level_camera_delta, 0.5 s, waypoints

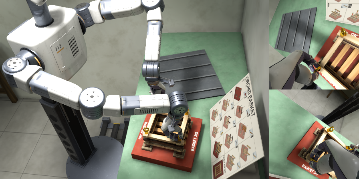R 64 1021 714, 46 88 -10, -83 47 31, 4, tips 14 37 123, 23 59 125, 6 54 122, -9 40 58, -21 40 53. L -27 1022 922, -34 88 -33, -52 -47 -71, 7, tips 15 -36 124, 24 -60 125, 6 -56 123, -9 -41 58, -21 -40 53. Base. Camera 1198, -9 70 71, 99 12 0

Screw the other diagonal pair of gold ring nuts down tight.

R498501509501624500503t501500500i500501500m500505502r500501503l500499503 L507500500500624500501t500499500i499501500m501496501r500499500l500499501 B500500500
